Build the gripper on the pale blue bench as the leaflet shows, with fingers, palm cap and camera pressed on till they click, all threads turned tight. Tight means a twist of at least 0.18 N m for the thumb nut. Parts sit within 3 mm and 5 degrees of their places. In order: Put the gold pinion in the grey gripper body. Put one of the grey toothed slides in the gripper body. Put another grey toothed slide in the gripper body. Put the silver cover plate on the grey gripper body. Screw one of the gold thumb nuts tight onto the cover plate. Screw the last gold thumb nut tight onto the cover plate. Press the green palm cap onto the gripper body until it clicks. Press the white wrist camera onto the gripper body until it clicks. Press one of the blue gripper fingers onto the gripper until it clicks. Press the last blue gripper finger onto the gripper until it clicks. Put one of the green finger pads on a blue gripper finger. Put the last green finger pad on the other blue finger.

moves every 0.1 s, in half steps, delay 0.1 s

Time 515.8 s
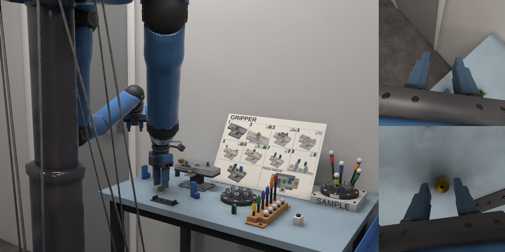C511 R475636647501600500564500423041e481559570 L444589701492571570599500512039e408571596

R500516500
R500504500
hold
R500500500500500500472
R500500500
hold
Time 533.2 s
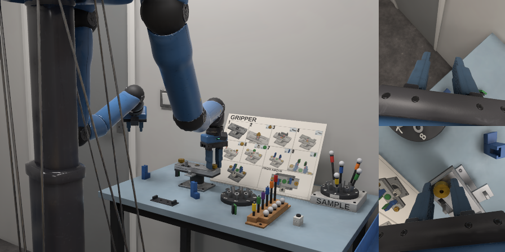C511 R525616653501600501427501432031e501553576 L444589701492571570599500512039e408571596

R499500498500384500500
R500498500499384498500
R500498500499384498500
R500500500499384498500
R500500500499384498500
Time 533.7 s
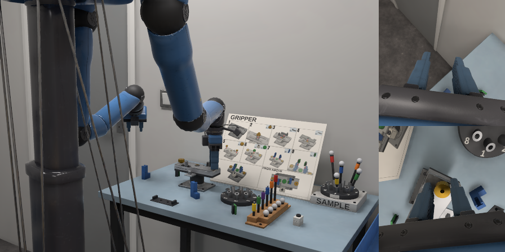C511 R525616653501600501529501404031e501553576 L444589701492571570599500512039e408571596

R500500500499382498500
R500498500499390498482
R500500500500434500500
R499500498500478500500
hold
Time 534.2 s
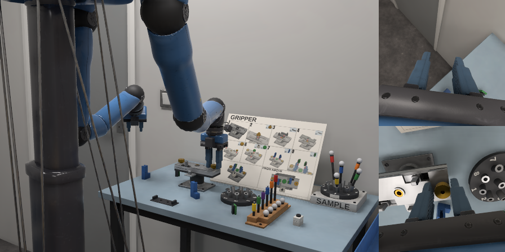C511 R525616653501600501587499450024e501553576 L444589701492571570599500512039e408571596

hold
hold
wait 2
R498498501500550500500
R498498501501600502500
R498498501501616502500
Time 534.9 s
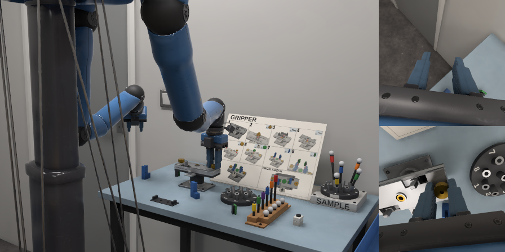C511 R526616653501600501562500422024e501553576 L444589701492571570599500512039e408571596

R498498501501616502500
R498498501503616500500
R498498501504618502500
R498498501504618502500
R498498501503616500500
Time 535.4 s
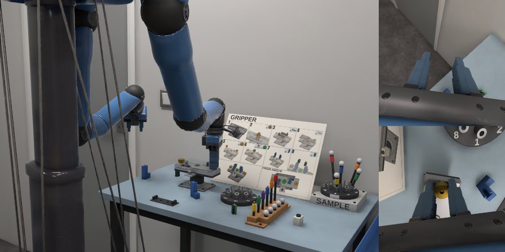C511 R526616653501600500457501410024e501553576 L444589701492571570599500512039e408571596

R498498501503616500500
R498498501503618500500
R498498501503618500500
R500498503504616499500
R500498503504616499500
